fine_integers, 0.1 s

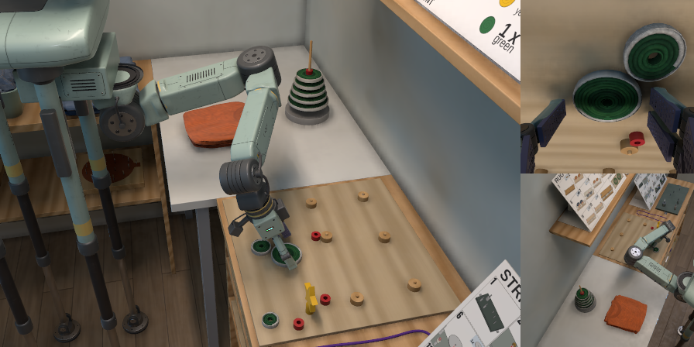R 600 -339 833, 40 5 -91, -11 99 0, 86. Base. Camera 450 -1233 1728, 8 80 -60, 99 -10 0
60017,-33940,83307,-1559,27209,351,8564,0,0,0

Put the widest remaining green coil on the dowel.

60042,-33904,83337,-1562,27213,357,5964,12,4,-1
